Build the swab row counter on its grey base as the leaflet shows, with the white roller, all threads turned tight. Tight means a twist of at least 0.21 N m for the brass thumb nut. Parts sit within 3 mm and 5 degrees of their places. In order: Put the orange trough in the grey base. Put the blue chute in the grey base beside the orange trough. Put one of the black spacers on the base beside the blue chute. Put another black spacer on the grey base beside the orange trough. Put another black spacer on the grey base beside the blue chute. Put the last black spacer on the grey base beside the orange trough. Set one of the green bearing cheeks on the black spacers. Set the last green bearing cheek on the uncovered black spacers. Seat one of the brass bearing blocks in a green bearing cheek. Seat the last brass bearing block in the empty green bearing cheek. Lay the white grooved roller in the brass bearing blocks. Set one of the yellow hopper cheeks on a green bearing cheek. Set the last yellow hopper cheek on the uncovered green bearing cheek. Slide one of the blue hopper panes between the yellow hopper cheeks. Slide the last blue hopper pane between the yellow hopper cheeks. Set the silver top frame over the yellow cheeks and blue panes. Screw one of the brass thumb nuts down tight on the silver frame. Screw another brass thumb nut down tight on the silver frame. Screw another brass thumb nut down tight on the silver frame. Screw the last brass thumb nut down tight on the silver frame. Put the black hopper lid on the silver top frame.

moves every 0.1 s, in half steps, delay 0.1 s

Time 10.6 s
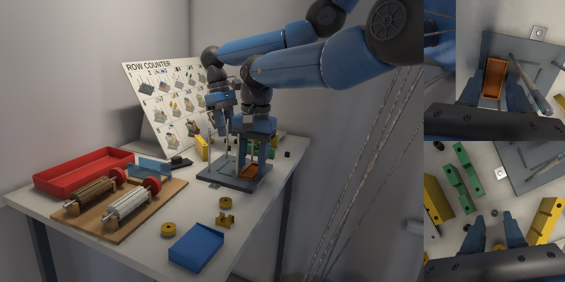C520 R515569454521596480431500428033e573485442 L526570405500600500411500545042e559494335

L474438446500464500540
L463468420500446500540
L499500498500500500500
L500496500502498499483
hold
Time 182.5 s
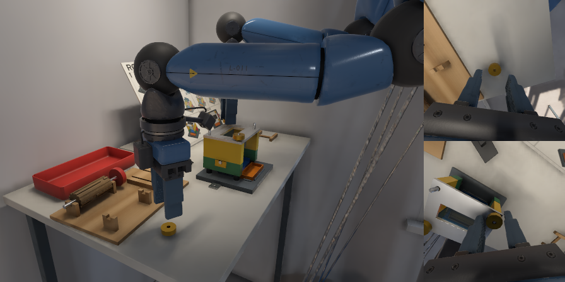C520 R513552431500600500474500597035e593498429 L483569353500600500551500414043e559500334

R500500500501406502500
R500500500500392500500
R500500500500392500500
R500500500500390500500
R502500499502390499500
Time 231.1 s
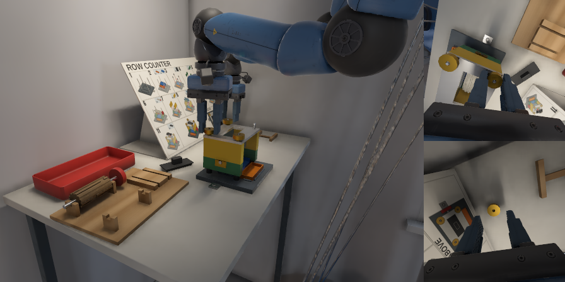C520 R519569497500600500579500439043e582492451 L500552408500600500411500546025e550499346

L502500499502608499500
L502500499500608500500
L502500499500610500500
L502500499500610500500
L502500499500610500500
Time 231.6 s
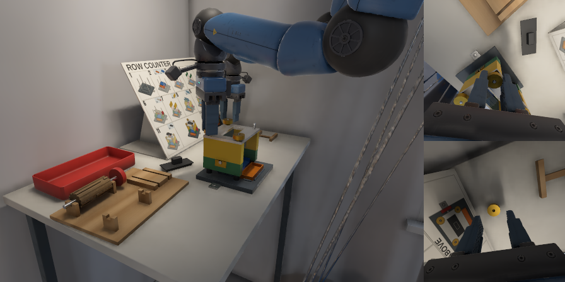C520 R519569497500600500579500439043e582492451 L500552408500600500507500600025e550499346

L502500499502610499500
L502500499502602499510
L502500499500564500500
L502500499502524499500
L502500499502504499500
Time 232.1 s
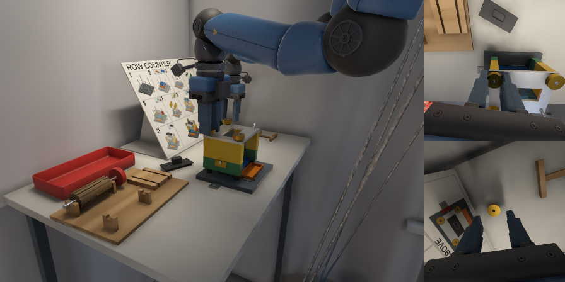C520 R519569497500600500579500439043e582492451 L501552408501600500563500578035e550499346

L500498500
hold
hold
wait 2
L500500500500452500500
L500500500500404500500
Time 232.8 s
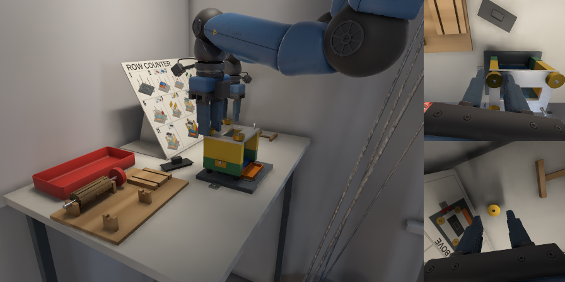C520 R519569497500600500579500439043e582492451 L500552408501600500550499587035e550499346

L500500500500390500500
L500500500498390501500
L500498500497390499500
L500498500499388498500
L500500500500388500500
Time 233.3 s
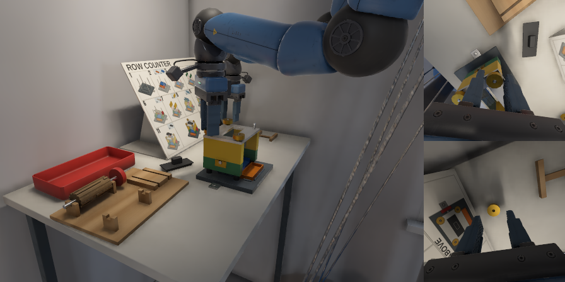C520 R519569497500600500579500439043e582492451 L500552408501600500439500580035e550499346

L502500499500390500500
L502500499500390500500
L500500500500388500500
L500500500500388500500
L500498500500390500500
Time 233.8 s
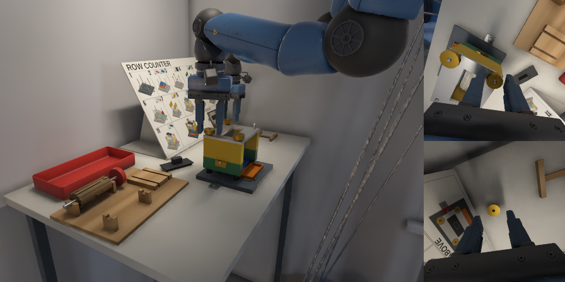C520 R519569497500600500579500439043e582492451 L500552408500600501401500485035e550499346

L500498500499390498500
L500500500499388498500
L500500500500388500500
L500500500500390500500
L502500499500390500500
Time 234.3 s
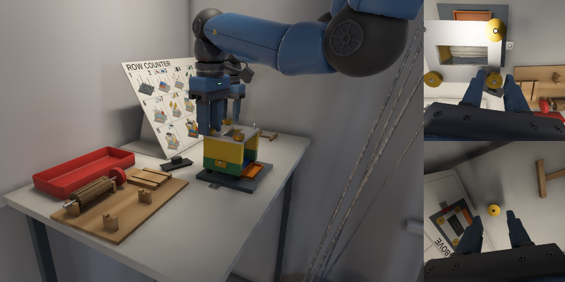C520 R519569497500600500579500439043e582492451 L500552408500600500465501406035e550499346

L502500499500388500500
L500498500499388498500
L500498500499388498500
L500500500500390500500
L500500500500398500494
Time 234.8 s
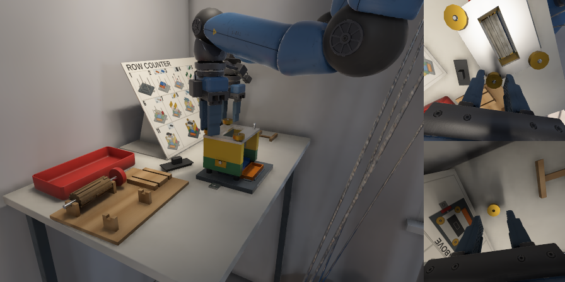C520 R519569497500600500579500439043e582492451 L500552408501600500565500424035e550499346

L500500500500436500500
L500500500500478500494
hold
L500498500500500500494
hold
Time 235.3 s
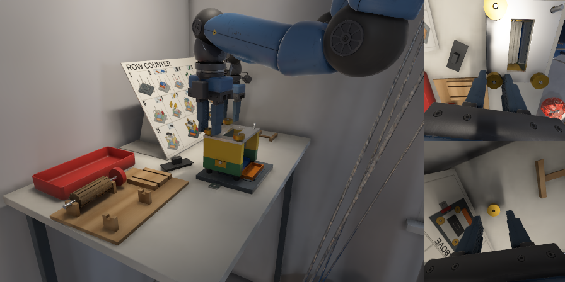C520 R519569497500600500579500439043e582492451 L500552408501600500578500438026e550499346

L502498499500500500494
hold
L502498499500508500494
L502498499500546500500
L502500499500588500500
L502500499500604500500
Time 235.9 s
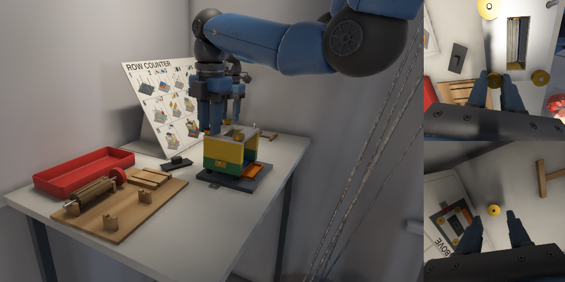C520 R519569497500600500579500439043e582492451 L500552408501600500561500421025e550499346

L502498499500606500500
L502498499501608502500
L502500499501608502500
L502500499500608500500
L500500500500608500500
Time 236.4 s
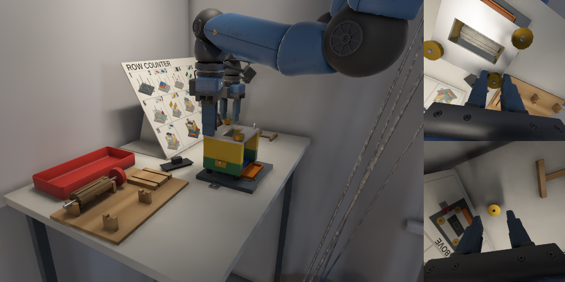C520 R519569497500600500579500439043e582492451 L500552408500600500453500412025e550499346

L500500500500608500500
L502498499500608500500
L502498499502606499500
L502500499502608499500
L502500499500608500500
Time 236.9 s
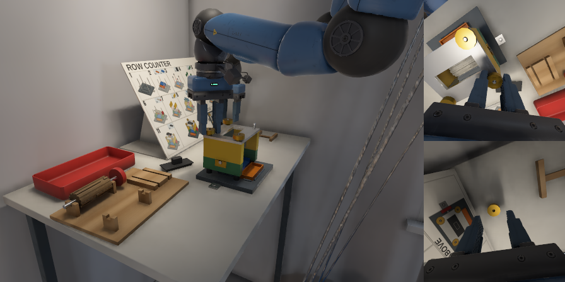C520 R519569497500600500579500439043e582492451 L500552408500600500401500485025e550499346

L502500499500606500500
L502500499500608500500
L502498499500608500500
L502500499500608500500
L502500499500608500500
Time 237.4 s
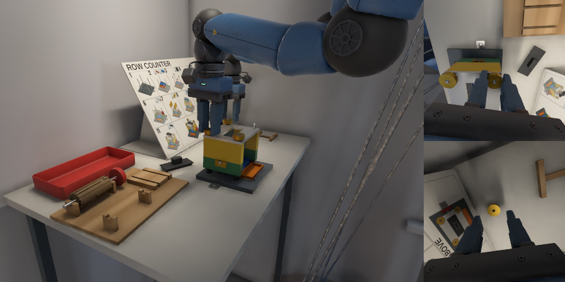C520 R519569497500600500579500439043e582492451 L500552408500600500436500577025e550499346

L502500499502608499500
L502500499502610499500
L502500499500610500500
L500500500500602500494
L500498500500564500500
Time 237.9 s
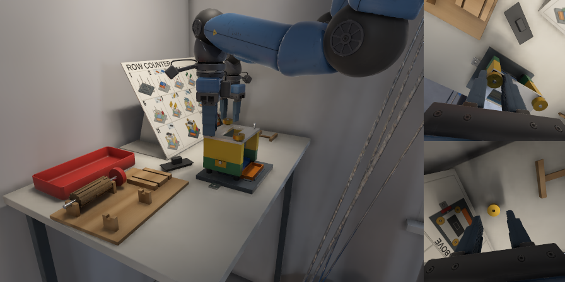C520 R519569497500600500579500439043e582492451 L501552408501600500541500591027e550499346

hold
L500498500501504502500
L500498500501502502494
L500498500500502500500
hold
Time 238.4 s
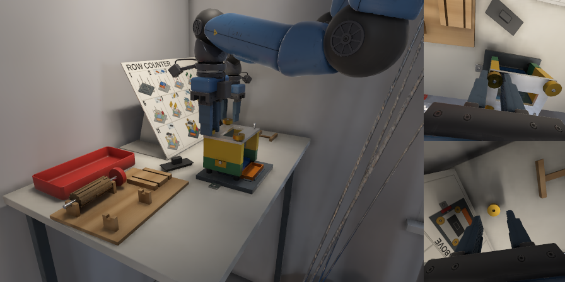C520 R519569497500600500579500439043e582492451 L501552408500600500549500587026e550499346

hold
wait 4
R500514500 L500498500500500500511
R500530500
R501540502
R499544503 L500494500
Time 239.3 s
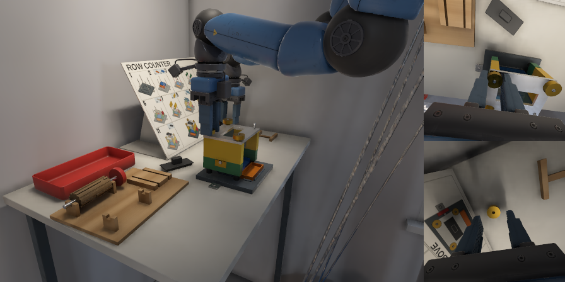C520 R519575497500600500579500439043e580492452 L500552408500600500549500587036e550499346

R498536501 L499478498
R500522500500500500494 L493462495500494500500
R500510500 L466470479500472500500
R500502500500500500494 L438492463500450500500
R499498498500500500494 L422516455500438500500
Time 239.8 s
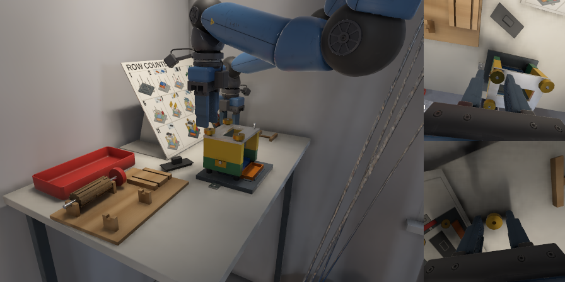C520 R519581497500600500579500439037e578490454 L493547404500600500530500595036e548498347

L417532453500434500500
R502500499500500500494 L416538452500432500500
L416538452498432501500
R500500500500500500494 L419538452498432501500
R500500500 L424536454498436501500
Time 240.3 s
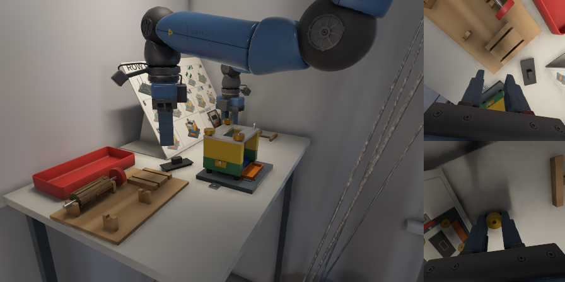C520 R519580497500600500579500439026e578490454 L472555392501600500473500596036e537496348

R500500500500500500494 L440528464498452501500
L458518477501468502500
L478510489501482502500
hold
hold
